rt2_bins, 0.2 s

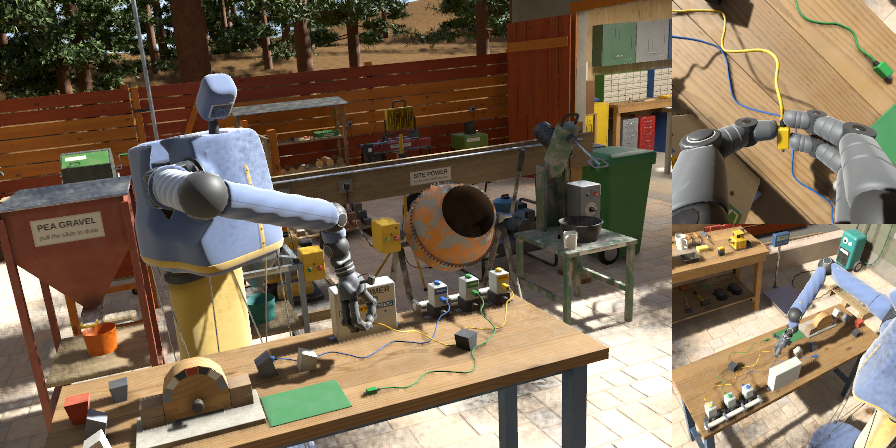R 709 -35 98, 28 9 -96, 16 -99 -5, 7, tips 0 -18 158, 15 8 160, -15 16 159. Base. Camera 1750 -1280 852, -65 72 -25, 75 65 -9

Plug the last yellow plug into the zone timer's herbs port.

0 126 144 127 138 142 94 255 128 128 128 128 128 128 128 128 128 128 128 128
